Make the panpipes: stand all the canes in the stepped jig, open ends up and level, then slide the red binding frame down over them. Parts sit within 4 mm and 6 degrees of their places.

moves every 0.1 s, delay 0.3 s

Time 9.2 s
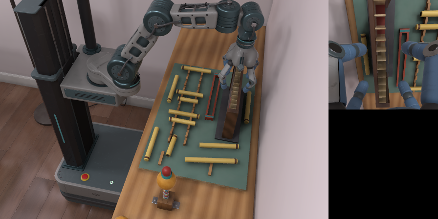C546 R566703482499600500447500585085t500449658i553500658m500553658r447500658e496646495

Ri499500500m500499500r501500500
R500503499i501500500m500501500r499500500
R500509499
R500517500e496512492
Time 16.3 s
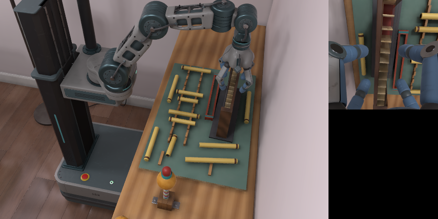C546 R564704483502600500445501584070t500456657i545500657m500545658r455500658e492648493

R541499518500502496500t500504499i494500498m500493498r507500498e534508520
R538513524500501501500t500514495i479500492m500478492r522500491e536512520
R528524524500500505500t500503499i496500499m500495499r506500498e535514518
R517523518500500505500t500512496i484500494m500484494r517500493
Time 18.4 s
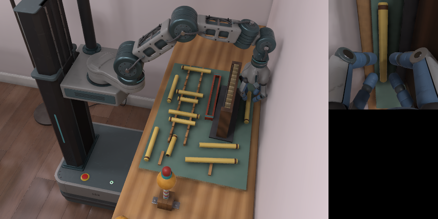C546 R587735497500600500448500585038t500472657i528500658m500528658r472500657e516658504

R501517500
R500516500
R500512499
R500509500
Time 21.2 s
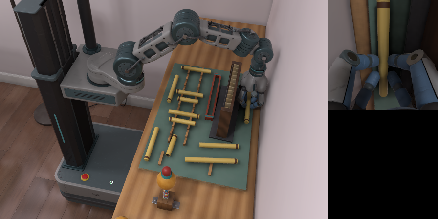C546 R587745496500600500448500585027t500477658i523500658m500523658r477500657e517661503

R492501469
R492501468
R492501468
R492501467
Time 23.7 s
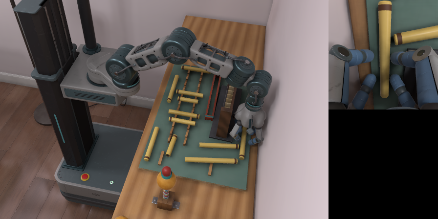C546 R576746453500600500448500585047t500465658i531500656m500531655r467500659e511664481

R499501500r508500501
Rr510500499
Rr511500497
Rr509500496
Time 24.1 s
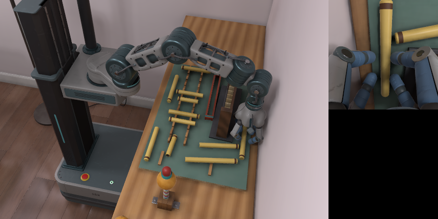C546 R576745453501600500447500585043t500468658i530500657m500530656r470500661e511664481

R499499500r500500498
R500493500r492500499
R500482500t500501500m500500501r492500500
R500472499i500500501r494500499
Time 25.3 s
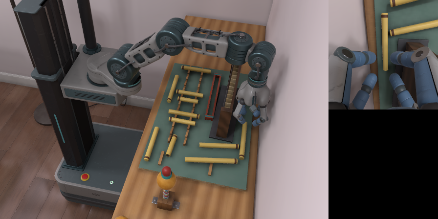C546 R574714450506600497450506587042t500469658i530500657m500530657r470500658e507657483

R479460512498504495500
R485487535502502502500
R492514549505500507500e495494519
R497529553506498510500e500501509
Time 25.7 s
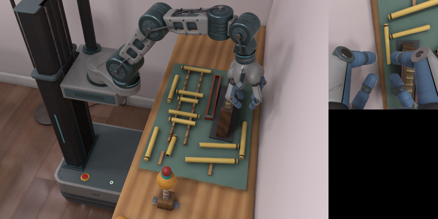C546 R565690448519598489458518589042t500469657i530500657m500530657r470500658e493646488

R498532548506497511500e504504503
R501527545505496510500e508505502
R503518539503496508500e508505504
R502507526502497504500
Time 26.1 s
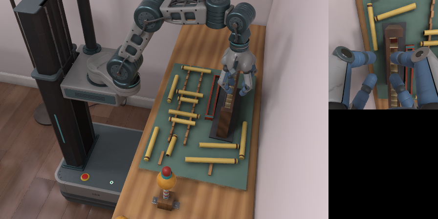C546 R562698470507600497455506589042t500469657i530500657m500530658r470500658e489643495

R502500513
R501499505
hold
hold
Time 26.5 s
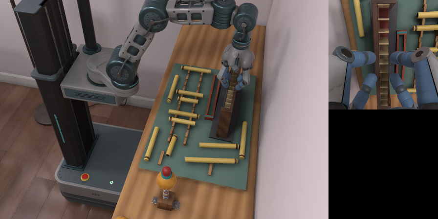C546 R562703482500600499452501587042t500469657i530500657m500530658r470500658e491644497

hold
Rt500485500i511500500m500510500r490500500
Rt500482500
Rt500484500i511500500m500511500r489500500
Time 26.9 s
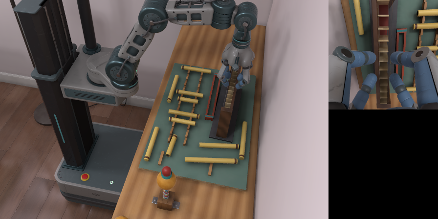C546 R562703483500600500451500587042t500469657i530500657m500530658r470500658e491644496

Ri512500500m500512500r489500500
Ri510500500m500510500r490500500
Ri507500500
Rm500504500
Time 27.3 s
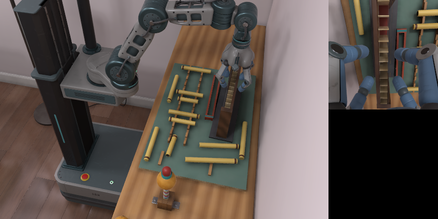C546 R562703483500600500451500587072t500451657i542500658m500542658r458500658e491644496

hold
hold
R500506500
R500513500
R500521500
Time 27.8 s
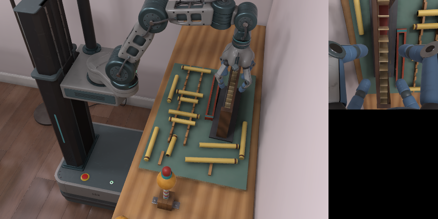C546 R562703483500600500451500587079t500451657i549500658m500549658r451500658e491644496

R500526500
R500532500
R500536500
R500536499
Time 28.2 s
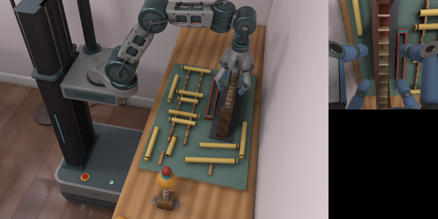C546 R562709483500600500451500587079t500451657i549500658m500549658r451500658e491644495

R500532499500500500500
R499524500
R499516501
R500507500
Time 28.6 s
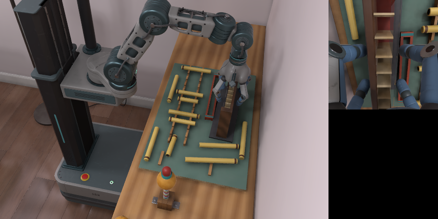C546 R562722483500600500451500587079t500451657i549500658m500549658r451500658e492645495

R500502500
hold
hold
hold
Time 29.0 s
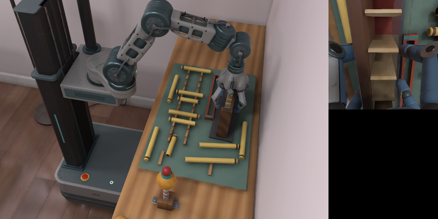C546 R562730483500600500451500587079t500451657i549500658m500549658r451500658e493646494

Rt500517501i492500502m500491502r509500502
hold
Rt500518500i491500501m500491501r509500501
R500500500t500516498i489500500m500488500r512500500
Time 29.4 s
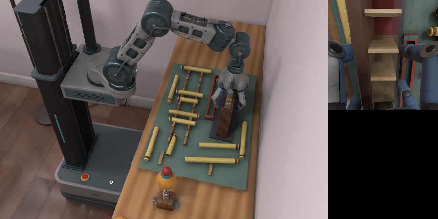C546 R562730483500600500451500587079t500451657i549500658m500549658r451500658e493646494

Rt500520496i488500499m500488499r513500499
Rt500522495i488500499m500488499r513500499
Rt500524493i487500499m500486498r513500498
Rt500527489i486500497m500486497r514500496
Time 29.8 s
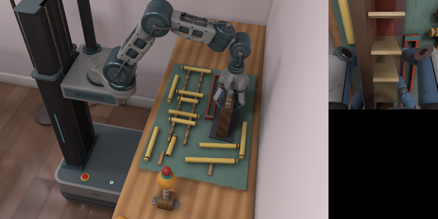C546 R563730482501600500451500587052t500467659i538500659m500538659r463500659e493646494

Rt500529486r513500496
hold
Rm500485496
Rt500528486r511500497
hold
R497499503
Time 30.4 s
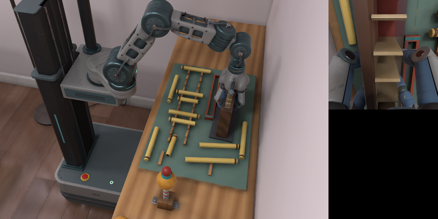C546 R563730482501600500451501587049t500470660i537500661m500538661r468500660e493646494

R497495503
R498492503
R500490502500499500500
R503488501500498500500
R507488499500497499500
R508489499499496499500
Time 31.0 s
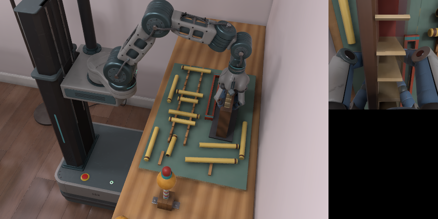C546 R563729482499600500451499587049t500471659i538500661m500538661r469500660e494646494

R508483498499496499500
R506485499499497500500
R503491499
R501497499500499500500
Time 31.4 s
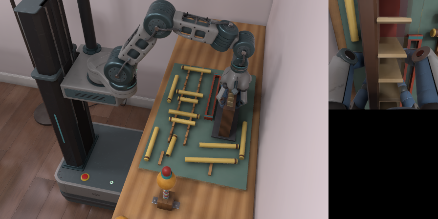C546 R565728482500600500447499585049t500471659i539500661m500539661r470500660e496647494

hold
hold
hold
Rt500484499i511500500m500513500r489500500
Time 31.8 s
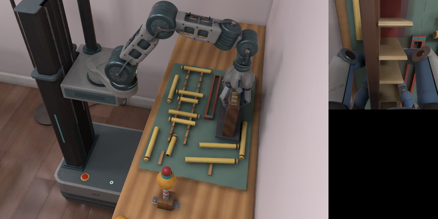C546 R567727481499600501445499583048t500472659i540500662m500539662r470500660e497648494

Rt500488497i513500500r490500500
Rt500490496i514500500m500513500r491500499
R499508501t500483498i508500499m500509499r490500499
Rt500486501i500500498m500501498r490500499
R499504500t500490502i499500498m500500498r491500499
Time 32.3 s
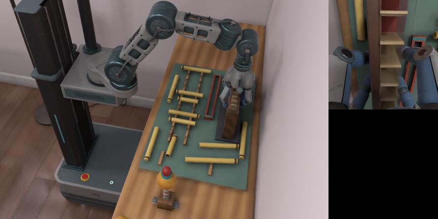C546 R567724481501600500445500583067t500462657i548500662m500548662r463500660e497648494

Rt500498502i498500498m500498498r494500499
Ri498500498m500497498r497500499
Rt500502500i498500498m500498498
Rt500501500
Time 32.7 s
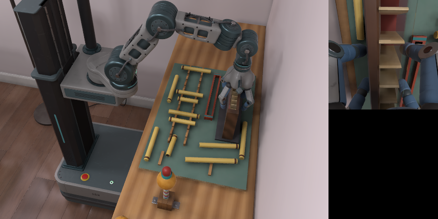C546 R567727482500600500445500583084t500449657i551500660m500552660r453500659e497648494

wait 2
R500494500
R500486500
R500474500
R500466500
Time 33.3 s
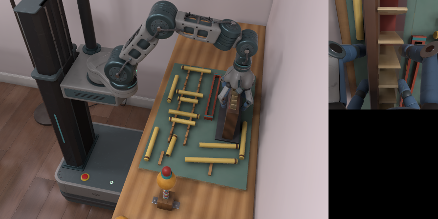C546 R567727481500600500445500583080t500450657i549500658m500550658r451500658e497648494

R500462500
R500464500
R500473500
R500484500
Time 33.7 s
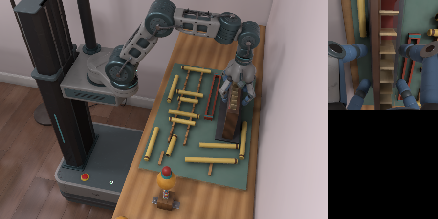C546 R567717481500600500445500583080t500450657i549500658m500550658r451500658e496647495

R500493500
hold
hold
hold
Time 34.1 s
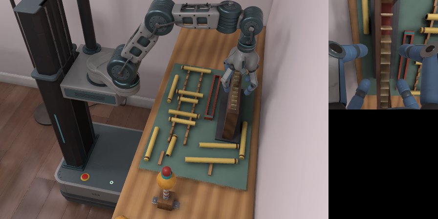C546 R567705482500600500445500583080t500450657i549500658m500550658r451500658e497646496

R495497501500501500500t500512500i488500500m500488500r513500500
R489495502500502501500i487500500m500487500
R478492505501505503500t500512500i487500500m500487500r513500500
R468494508501508505500t500512500i487500500m500487500r514500500
R458504510501511509500t500512500i488500500m500488500r512500500e477487509
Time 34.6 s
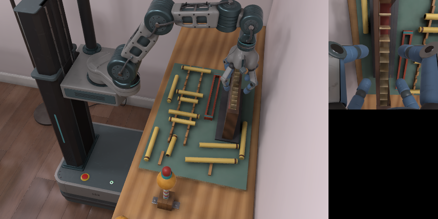C546 R566704482500600500445500584070t500456658i545500658m500545658r456500658e496646496

R452517511502513512500t500508498i487500496m500487496r513500496e480487513
R454531514503516514500t500504500i495500500m500495500r504500500
R458541514504519514500t500508497i487500495m500487495r514500495
R463547513505523512500t500517493i476500488m500476488r525500488
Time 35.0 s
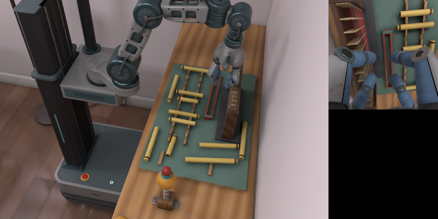C546 R548705486488599503459493591037t500472657i528500657m500528657r473500658e485640500

R470548512505526510500t500502500i496500499m500496499r504500499
R478542511505527507500t500494503i509500504m500509504r490500504
R485535509505525505500i515500507
R491524506503518503500
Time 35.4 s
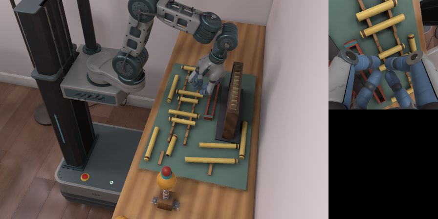C546 R532724491474595515493482598009t500484653i511500650m500512651r490500651e484638503

R495514503502511502500
R498506501501506501500
Rr499500500
hold
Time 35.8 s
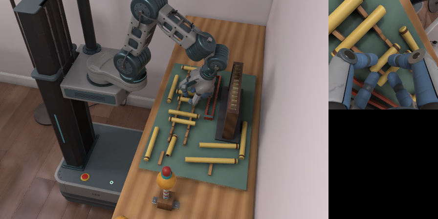C546 R527735495475593527521478595033t500474657i525500657m500525657r475500657e487639501

hold
Rt500506500i492500500
Ri483500492
Ri483500492
Ri483500491
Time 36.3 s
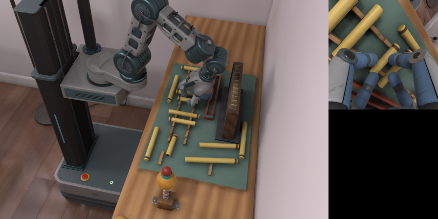C546 R527736495475593528523478595033t500474657i526500657m500526657r474500657e487639501

Ri485500490
Ri485500489
Ri486500489
Ri487500488
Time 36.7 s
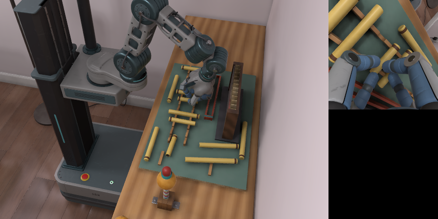C546 R527736495475593528523478595027t500480657i507500649m500526657r474500657e487639501

Ri488500487
Ri488500487
Ri489500486
Ri491500486
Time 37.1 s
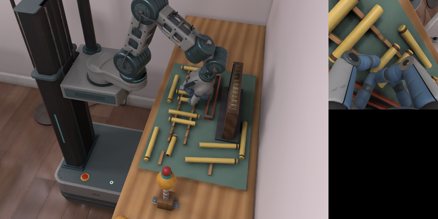C546 R527736495475593528523478595027t500480657i492500638m500526657r474500657e487639501

Ri494500489
Ri496500491r509500500
Ri498500492r517500492
Ri499500493r517500492
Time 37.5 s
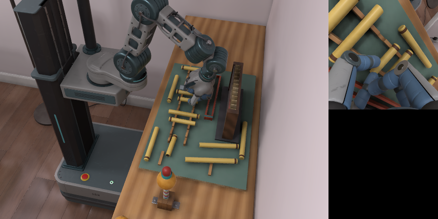C546 R527736495475593528523478595027t500480657i479500623m500526657r474500657e487639501

Ri500500493r517500491
Ri500500493r516500490
Ri500500493r515500489
Ri500500493r515500489
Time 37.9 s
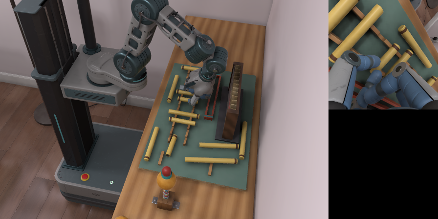C546 R527736495475593528523478595027t500480657i476500611m500526657r488500652e487639501

Ri501500493r514500488
Rr513500488
Rr512500487
Rr511500486
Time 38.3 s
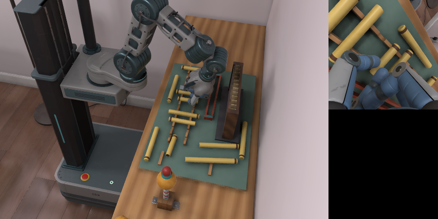C546 R527736495475593528523478595027t500480657i476500603m500526657r501500643e487639501

Rr511500486
Ri499500501r510500486
R500501501r509500486
R501506503
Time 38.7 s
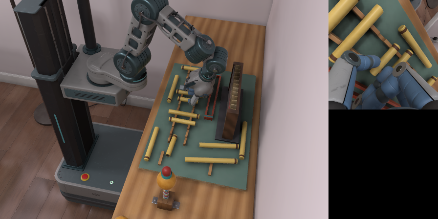C546 R527736495475593528523478595027t500480657i477500597m500526657r515500629e487639501

R501511505500499500500r507500487
R501514504r507500487
R501513503
R501512501r507500487
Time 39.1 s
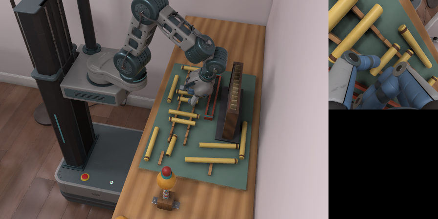C546 R527737495475593528523478595027t500480657i478500596m500526657r517500625e488640500

R500510500
R500506500
Rr507500487
hold
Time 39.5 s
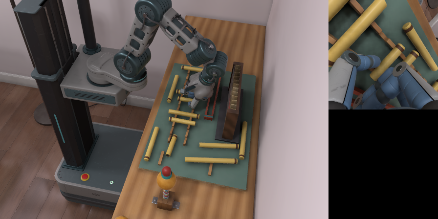C546 R528743496475593528522478595027t500480657i478500595m500526657r518500623e491641500

hold
Rt500509500m500492500r507500487
hold
hold
hold
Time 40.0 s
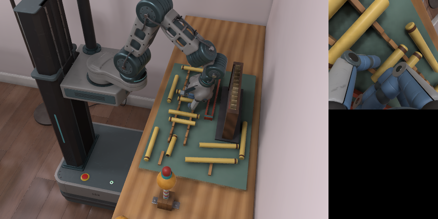C546 R528744496475593528522478595027t500480657i478500595m500526657r517500623e491641500

Rt500503499m500495499
Rt500504499m500493499
Rt500505499m500491498
Rt500506498m500489496
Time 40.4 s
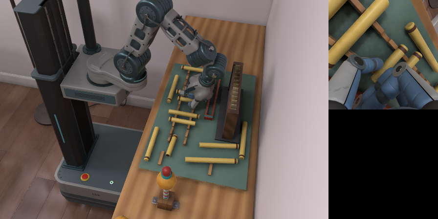C546 R528744496475593528522478595014t500487658i478500595m500520658r517500623e491641500

Rm500488495r507500487
Rt500506496m500488494
hold
hold
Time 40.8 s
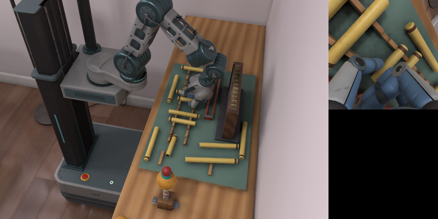C546 R528744496475593528522478595013t500488659i478500595m500519659r517500623e491641500

hold
R500495499
R500489497
R500481493496503498500
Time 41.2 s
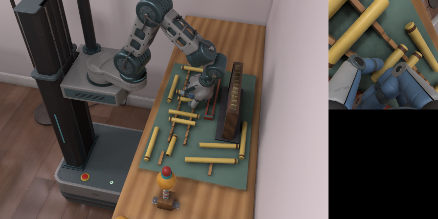C546 R528744497475593528522478595012t500488658i477500595m500519659r517500623e491641500

R501474487490507496500
R505470481485512491500
R511469476481516486500
R515468473480518482500
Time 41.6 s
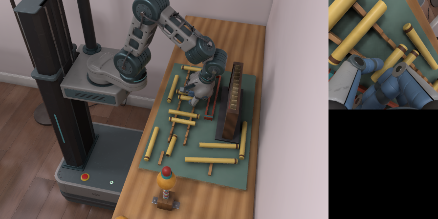C546 R528737493479595523526483595012t500488658i477500595m500519658r517500623e485638502

R517467473481518479500
R518467472482518477500
R518466472483517476500
R518465473483516474500
